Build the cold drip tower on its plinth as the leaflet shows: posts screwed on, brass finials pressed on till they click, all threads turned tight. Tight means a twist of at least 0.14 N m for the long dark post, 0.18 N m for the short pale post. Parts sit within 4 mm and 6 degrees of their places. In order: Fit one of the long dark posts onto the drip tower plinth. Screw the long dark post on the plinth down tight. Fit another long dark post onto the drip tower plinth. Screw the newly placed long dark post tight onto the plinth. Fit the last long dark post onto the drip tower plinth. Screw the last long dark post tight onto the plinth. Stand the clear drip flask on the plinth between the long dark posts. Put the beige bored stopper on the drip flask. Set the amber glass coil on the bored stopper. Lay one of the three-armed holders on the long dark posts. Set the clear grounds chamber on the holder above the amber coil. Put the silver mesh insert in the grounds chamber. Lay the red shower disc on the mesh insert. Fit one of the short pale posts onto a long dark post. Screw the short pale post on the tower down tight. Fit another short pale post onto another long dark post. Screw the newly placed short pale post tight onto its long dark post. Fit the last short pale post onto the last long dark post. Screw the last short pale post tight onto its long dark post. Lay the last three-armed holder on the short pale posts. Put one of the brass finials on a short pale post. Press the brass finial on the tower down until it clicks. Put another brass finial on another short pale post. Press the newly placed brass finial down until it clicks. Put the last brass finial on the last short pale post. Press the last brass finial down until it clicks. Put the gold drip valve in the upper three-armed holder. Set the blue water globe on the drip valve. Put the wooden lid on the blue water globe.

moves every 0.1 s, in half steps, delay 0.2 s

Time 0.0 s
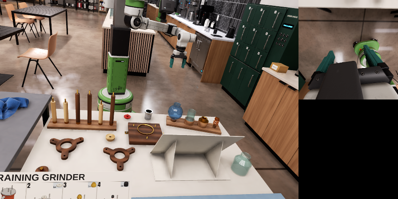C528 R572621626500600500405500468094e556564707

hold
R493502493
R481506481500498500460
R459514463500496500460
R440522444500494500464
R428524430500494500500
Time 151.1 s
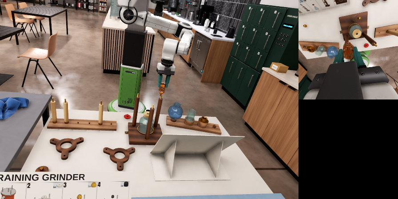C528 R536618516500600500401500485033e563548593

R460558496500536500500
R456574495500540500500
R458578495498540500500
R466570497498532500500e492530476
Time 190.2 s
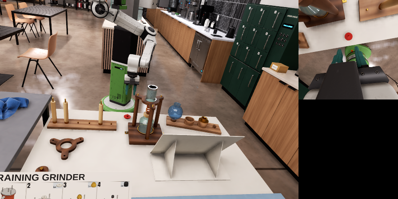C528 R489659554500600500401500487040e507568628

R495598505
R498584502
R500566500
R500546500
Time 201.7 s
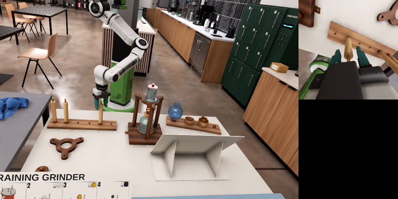C528 R447671521500600500425500434051e495582582

R500510500
hold
hold
R500498500500500500460
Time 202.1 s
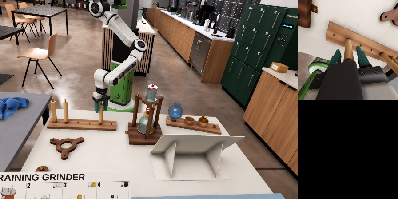C528 R447675521500600500425500434051e493584581

R500498500500500500460
R500500500500500500460
hold
R500500500500500500460
R500498500500500500466
hold
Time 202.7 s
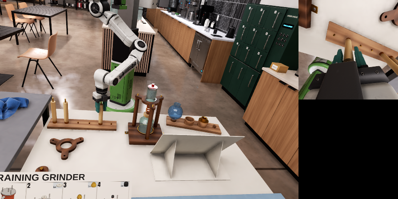C528 R447675521500600500425500434034e493584581

hold
hold
hold
R500486502
R500470502
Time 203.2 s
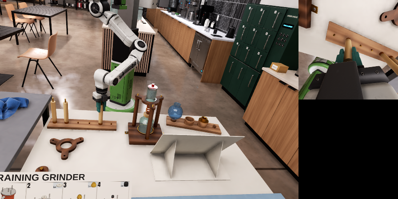C528 R447675520500600500425500434025e493584581

R502456500500498500500
R508450501500492500500
R528448503502476500500e522476516
R550448502502456500500e525478530
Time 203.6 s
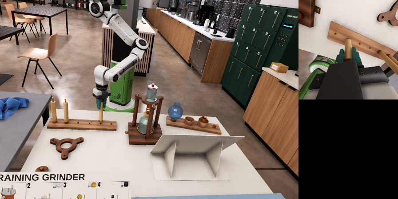C528 R448668521500600500426500433025e495582582

R574452506500436500500e525484549
R588456506500424500500e523490556
R590466506500424500500e518494554
R580478507500430500500e511500544
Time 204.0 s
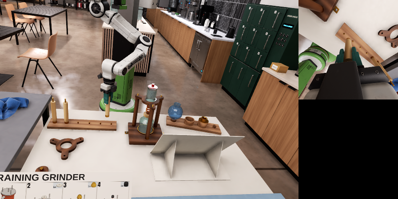C528 R460658521500600500455500411025e500578588

R566490505500442500500
R552500504500456500500
R534508503500472498500
R518512501500484498500
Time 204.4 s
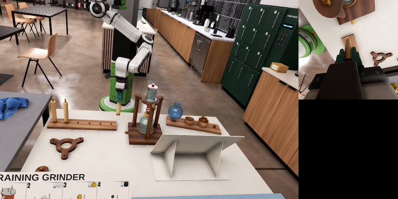C528 R476654522500600501502501400025e503578598

hold
R500502500
R500500500
hold
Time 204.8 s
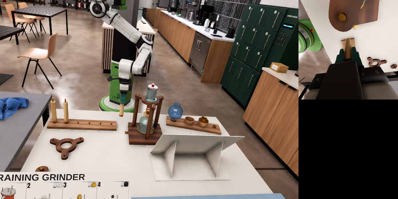C528 R480656523500600501513501401025e502579600

hold
B505503500
B514508500
B522513500
B528517500
B532520500
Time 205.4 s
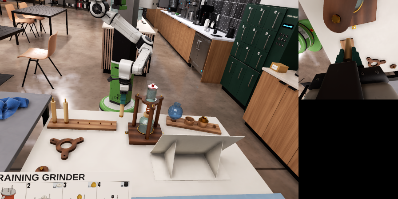C528 R480656519500600500512500401025e503579597

B533521500
B532519501
B528516501
B521512500
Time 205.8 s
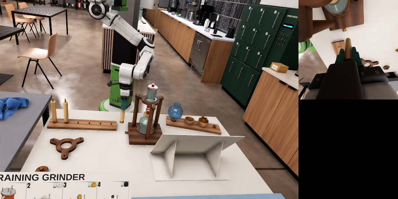C528 R483656503500600501512501401025e505579581

R500498502 B511507500
hold
hold
hold
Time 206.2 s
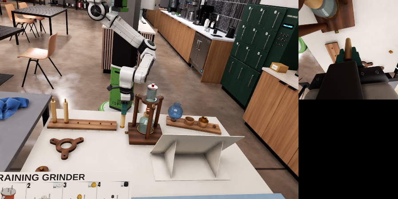C528 R485656493500600501513501401025e507579570

R500486500
R504466501500498500500
R512440502500490500500
R520418503500482500500
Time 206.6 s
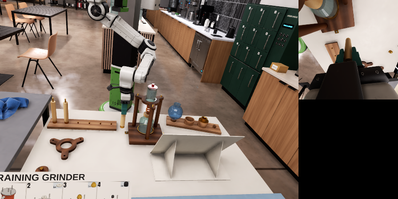C528 R485655493500600501512501401025e507579570

R532408505500474500500e522458516
R539406506500466502500e522454516
R550408506500460500500
R556412507500454500500
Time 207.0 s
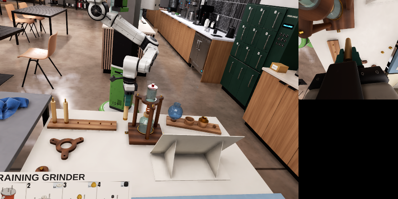C528 R489639494500600500525500403025e511573573

R560416508500450500500
R563420508500446500500e514462514
R565428509500446500500e513460510
R563438508500448500500e510464512
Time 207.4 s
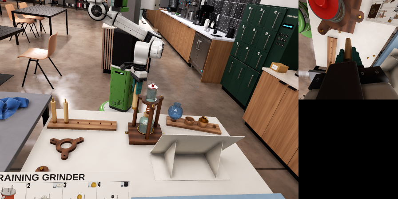C528 R500620495500600500555500417025e514565576

R556454507500454500500
R545470507500462500500
R532488505500474498500
R518502503500486498500
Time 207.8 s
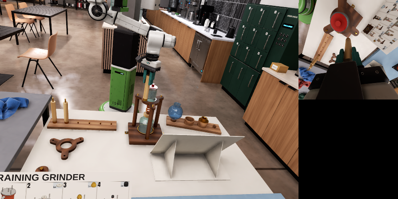C528 R514607497499600500582501443025e516557579

R508504501500494500500
R502502500500498500500
hold
hold
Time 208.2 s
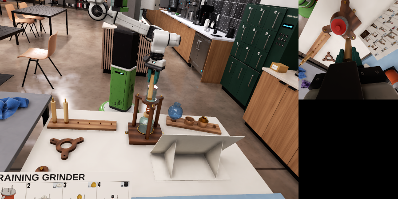C528 R518606497500600500589500455025e516557579

hold
R513504494
R527512486
R527516484
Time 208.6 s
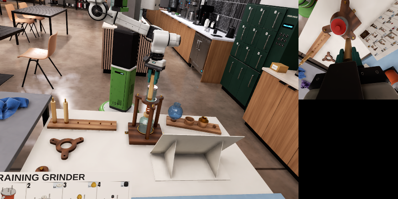C528 R518606497500600500589500455025e516557579

R520518487
R513522494
R506524499
R500522500
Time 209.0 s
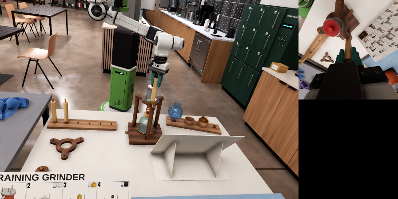C528 R523609494500600500589500455025e516558576

R500518500
R500510500
hold
hold
